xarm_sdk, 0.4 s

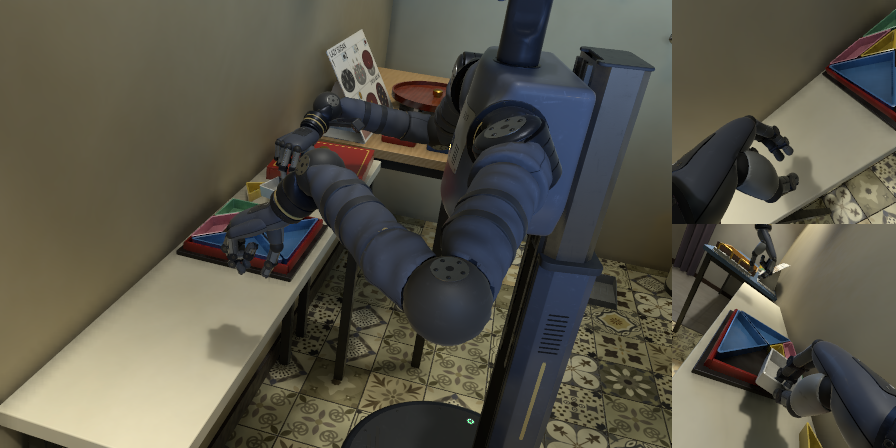R 449 -239 78, 16 35 -92, 41 83 39, 0, tips 15 40 124, 23 55 126, 6 54 126, -10 42 56, -22 42 51. L 446 225 128, 0 0 -100, -97 25 0, 23, tips 15 -28 125, 24 -66 125, 6 -66 125, -9 -40 66, -21 -39 60. Base. Camera 297 1106 679, 2 -89 -46, -99 -7 9
right.set_servo_cartesian([448.7, -239.3, 78.2, 157.2, -0.4, 154.1])
right.set_gripper_position(0)
right.move_thumb(14.9, 40.1, 124.0)
right.move_index(23.0, 54.6, 125.6)
right.move_middle(6.3, 53.8, 125.6)
right.move_ring(-9.9, 42.4, 55.9)
right.move_little(-21.7, 41.6, 50.6)
left.set_servo_cartesian([446.2, 224.8, 127.8, 179.9, 0.0, -104.6])
left.set_gripper_position(205)
left.move_thumb(15.2, -27.9, 124.7)
left.move_index(24.0, -66.0, 125.4)
left.move_middle(6.2, -66.1, 125.1)
left.move_ring(-9.5, -40.0, 65.8)
left.move_little(-21.0, -38.9, 59.5)
base.move(0.0, 0.0, 0.0)

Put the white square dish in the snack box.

right.set_servo_cartesian([454.3, -168.1, 78.3, 156.4, -0.2, 129.9])
right.set_gripper_position(2)
right.move_thumb(16.9, 55.1, 118.8)
right.move_index(21.6, 47.1, 122.8)
right.move_middle(5.5, 46.4, 121.8)
right.move_ring(-10.0, 42.6, 55.7)
right.move_little(-21.0, 40.8, 51.3)
left.set_servo_cartesian([446.2, 224.8, 127.8, 180.0, 0.0, -104.6])
left.move_thumb(15.2, -28.0, 124.7)
left.move_ring(-9.5, -39.9, 65.5)
left.move_little(-20.8, -38.9, 59.5)
